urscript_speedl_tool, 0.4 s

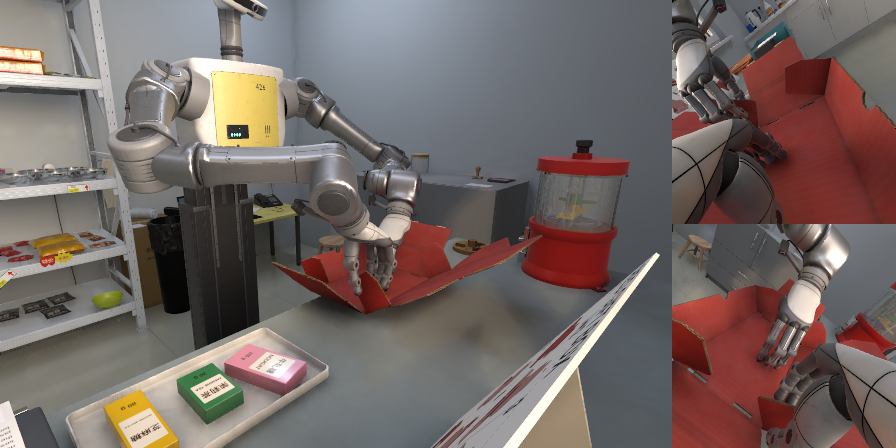R 55 299 678, 0 100 0, 65 0 76, 30, tips 15 28 134, 25 74 136, 7 74 135, -12 74 131. L 112 348 841, 0 100 -2, 43 2 90, 99, tips 9 7 134, 25 -106 136, 6 -110 135, -12 -109 131. Base. Camera 1165, 0 25 97, 100 0 0

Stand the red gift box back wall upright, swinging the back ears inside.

speedl(in_tool([0.000, 0.004, -0.001, 0.00, 0.00, 0.04]), a=5) # right
rq_move(196) # right
set_thumb([0.001, 0.008, 0.003]) # right
set_index([0.000, -0.012, 0.000]) # right
set_middle([0.000, -0.013, 0.000]) # right
set_ring([0.000, -0.010, 0.000]) # right
speedl(in_tool([0.000, 0.000, 0.000, 0.00, 0.00, 0.00]), a=5) # left
rq_move(50) # left
set_thumb([0.000, -0.008, 0.001]) # left
set_index([0.000, 0.005, 0.000]) # left
set_middle([0.000, 0.003, 0.000]) # left
set_ring([0.000, 0.000, 0.000]) # left
set_base([0.000, 0.000, 0.000])
